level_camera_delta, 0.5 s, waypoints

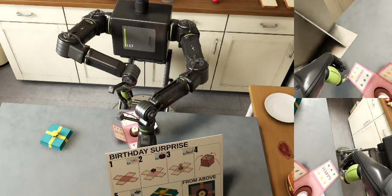R -82 1131 931, 26 94 -23, -61 34 72, 11, tips 15 34 124, 21 60 125, 4 60 125, -12 61 122, -27 63 109. L -1 1129 682, 8 94 33, 7 -34 94, 12, tips 15 -33 124, 21 -60 125, 4 -60 125, -12 -61 122, -28 -63 110. Base. Camera 2030, 1 76 65, 100 -1 0

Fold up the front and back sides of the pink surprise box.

R506537498500501500501t500500500i500500500m500500500r500500500l500500500 L504537508500497501500t500500500i500501500m500500500l500500500 B500500500
